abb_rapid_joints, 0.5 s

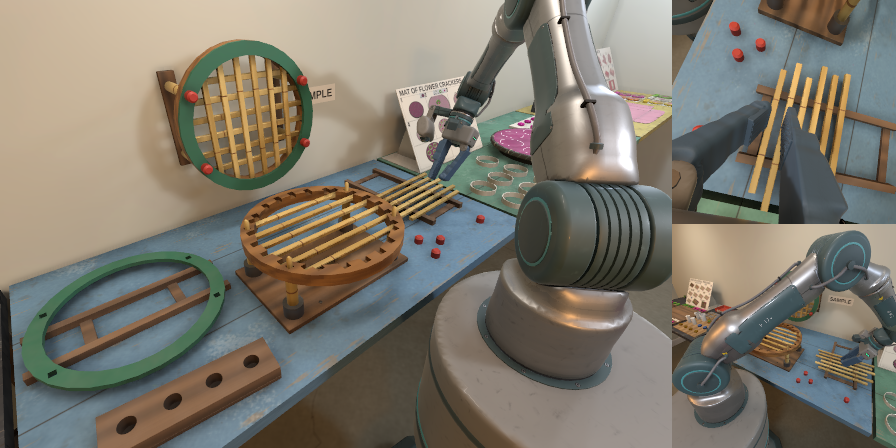R joints 39 47 82 20 76 32, 508 -279 111, -9 51 -86, 98 17 0, 18. Torso joints 160. Base. Camera -91 427 516, 71 -45 -54, -53 -85 0
MoveAbsJ [39.0,47.3,82.0,20.4,75.9,31.5], vmax, fine, tool0;
g_MoveTo 17.7;
Set_torso [160.4];
Set_base [0.0,0.0,0.0];

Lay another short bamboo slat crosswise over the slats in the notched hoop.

MoveAbsJ [40.2,50.5,79.2,19.4,75.3,30.4], vmax, fine, tool0;
Set_base [0.1,-0.1,0.0];
